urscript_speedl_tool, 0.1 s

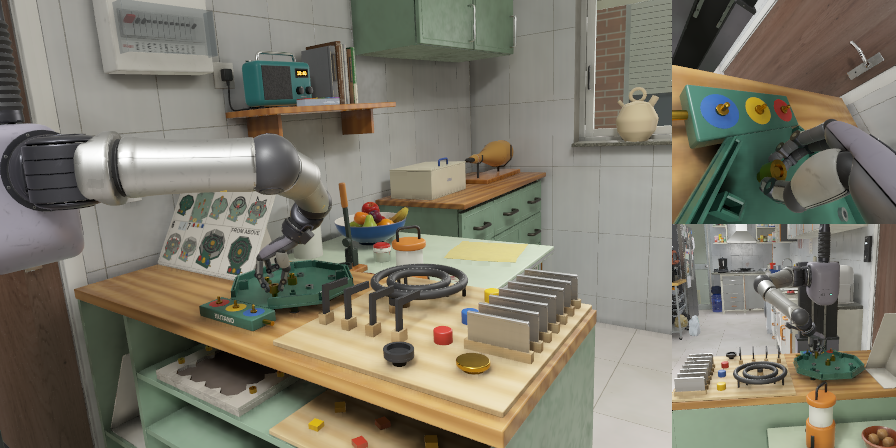R -159 338 1048, -3 100 -1, -99 -3 16, 13, tips 13 26 104, 20 52 105, 5 52 105, -9 36 47. Base. Camera 390, -2 20 98, 100 8 0

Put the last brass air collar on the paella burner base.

speedl(in_tool([0.001, -0.001, 0.016, 0.00, 0.00, 0.00]), a=5)
rq_move(255)
set_thumb([0.000, -0.019, 0.000])
set_index([0.000, 0.000, 0.000])
set_middle([0.000, 0.000, 0.000])
set_ring([0.000, 0.000, 0.000])
set_base([0.000, 0.000, 0.00])
